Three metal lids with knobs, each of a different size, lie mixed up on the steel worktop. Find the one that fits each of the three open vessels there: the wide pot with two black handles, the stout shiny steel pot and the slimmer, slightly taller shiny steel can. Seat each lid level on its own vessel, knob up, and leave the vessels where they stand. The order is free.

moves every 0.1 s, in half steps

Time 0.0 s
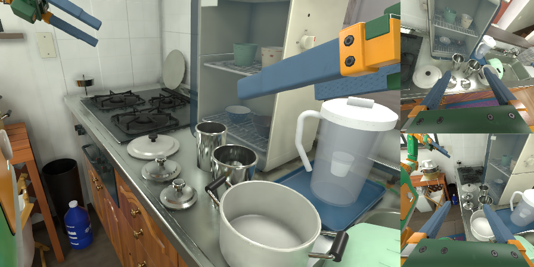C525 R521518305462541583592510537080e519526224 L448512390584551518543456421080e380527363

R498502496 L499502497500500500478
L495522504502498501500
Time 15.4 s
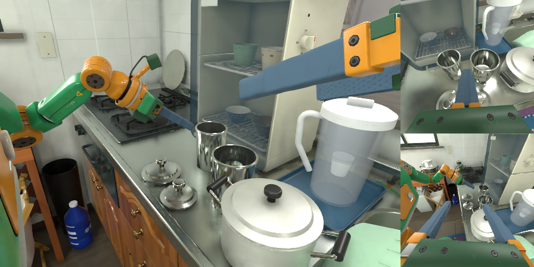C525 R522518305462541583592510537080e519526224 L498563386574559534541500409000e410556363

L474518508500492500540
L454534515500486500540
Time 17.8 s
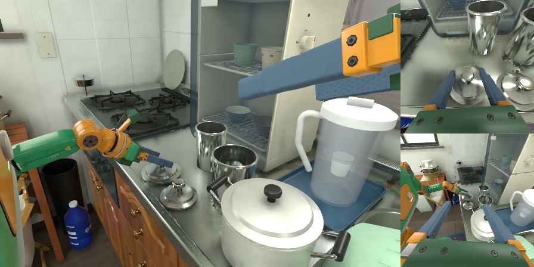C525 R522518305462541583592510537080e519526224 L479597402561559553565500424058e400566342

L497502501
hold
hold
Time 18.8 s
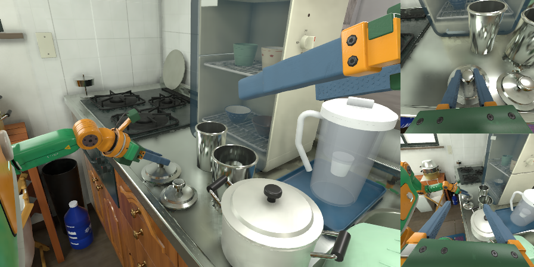C525 R522518305462541583592510537080e519526224 L479597402562559553565499424030e399566342

hold
hold
L498488499
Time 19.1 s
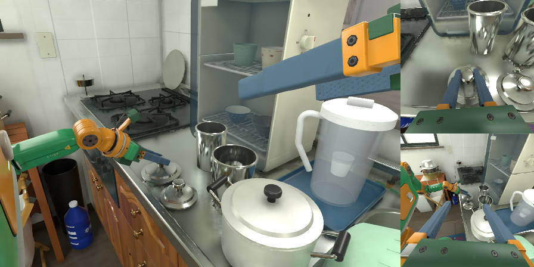C525 R522518305462541583592510537080e519526224 L479597402561559552565499424030e399566342

L499464497502502501500
L504440493502508501500
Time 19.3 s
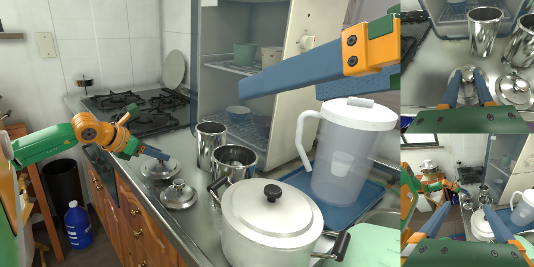C525 R522518305462541583592510537080e519526224 L479592402562559552564500423030e399565343

L511424485501514498500
L521420475501518498500
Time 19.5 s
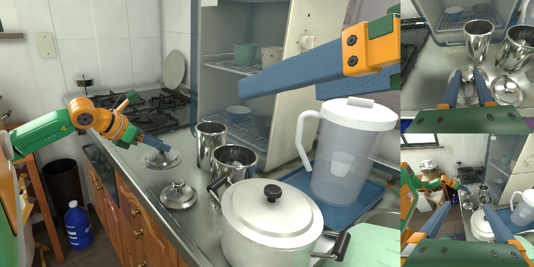C525 R522518305462541583592510537080e519526224 L481583400565559549560500420030e398563347

L531420467501520498500
L539426460500520500500
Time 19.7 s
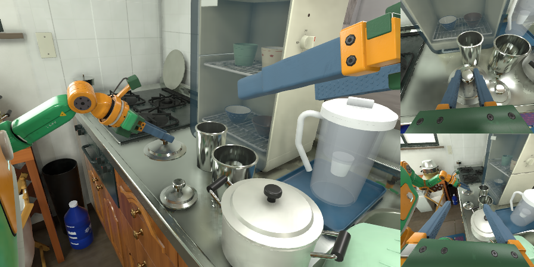C525 R521518305462541583592510537080e519526224 L484574396568559544554500416030e399561352

L548432456500520500500
L557444452499520497500
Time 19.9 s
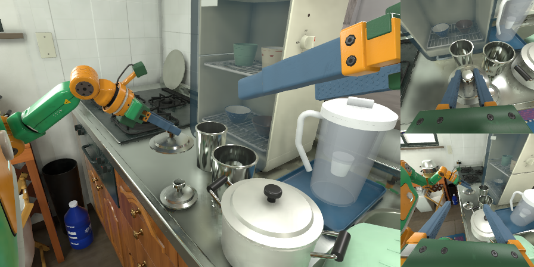C525 R522518305462541583592510537080e519526224 L490567391570559539548501413030e404560357

L567462451499522497500
L571478458499520497500
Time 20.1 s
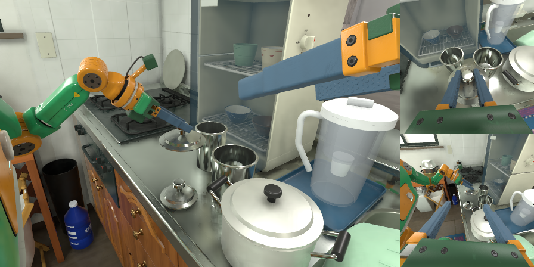C525 R522518305462541583592510537080e519526224 L498563386573559534542500409030e411559360

L566490466499518497500
L546496476501512498500
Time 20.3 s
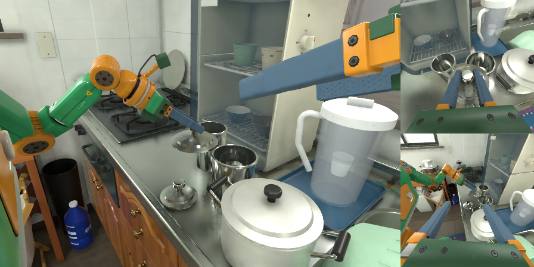C525 R522518305462541583592510537080e519526224 L505562383575559530537500407030e417558362

L520500489501506498500
hold
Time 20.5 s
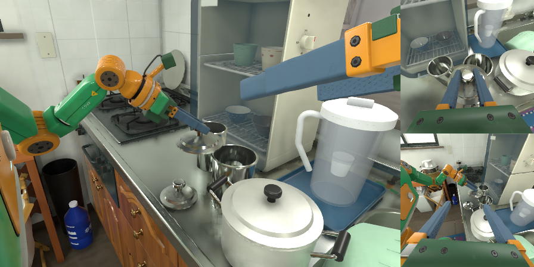C525 R522518305462541583592511537080e519526224 L507562382576559529535500406030e419558362

hold
hold
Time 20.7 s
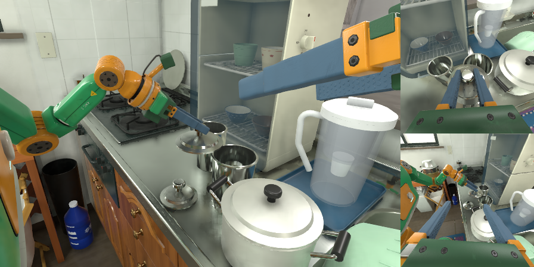C525 R522518305462541583592510537080e519526224 L506562382576558529535500406030e419558362

L498502499
L504502498
